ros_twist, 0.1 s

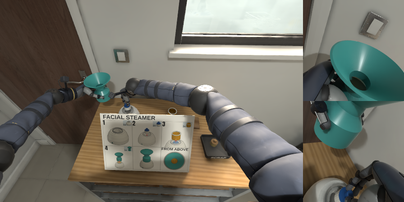R 705 9 155, 0 0 -100, 95 32 0, 7, tips 15 35 124, 24 58 126, 6 56 124, -10 43 56, -22 42 51. L 733 127 237, -9 -87 -48, -99 10 0, 72, tips 15 -6 124, 21 -93 125, 4 -94 125, -13 -95 122, -28 -90 109. Base. Head -12 45. Camera 130 -17 729, 69 -15 -71, -21 -98 0

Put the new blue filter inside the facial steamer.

right_twist: {linear: {x: 0.002, y: -0.004, z: -0.032}, angular: {x: 0.03, y: -0.05, z: 0.00}}
right_gripper: {position: 0.000}
right_thumb: {thumb_x: 0.000, thumb_y: 0.000, thumb_z: 0.000}
right_index: {index_x: 0.000, index_y: 0.000, index_z: 0.000}
right_middle: {middle_x: 0.000, middle_y: 0.000, middle_z: 0.000}
right_ring: {ring_x: 0.000, ring_y: 0.000, ring_z: 0.000}
right_little: {little_x: 0.000, little_y: 0.000, little_z: 0.000}
left_twist: {linear: {x: 0.000, y: 0.000, z: 0.000}, angular: {x: 0.00, y: 0.00, z: 0.00}}
left_gripper: {position: 0.058}
left_thumb: {thumb_x: 0.000, thumb_y: 0.000, thumb_z: 0.000}
left_index: {index_x: 0.000, index_y: 0.000, index_z: 0.000}
left_middle: {middle_x: 0.000, middle_y: 0.000, middle_z: 0.000}
left_ring: {ring_x: 0.000, ring_y: 0.000, ring_z: 0.000}
left_little: {little_x: 0.000, little_y: 0.000, little_z: 0.000}
cmd_vel: {linear: {x: 0.000, y: 0.000}, angular: {z: 0.00}}
head: {pan: 0.00, tilt: 0.00}
